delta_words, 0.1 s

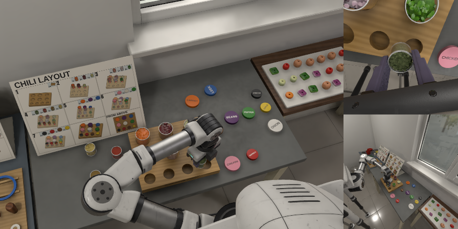R 130 1074 506, 0 100 0, 75 0 66, 36. Base. Camera 1165, 2 84 54, 100 -3 0

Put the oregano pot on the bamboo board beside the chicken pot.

R left 56 up 2 near 16 tipaway 0 close 9 B500500500
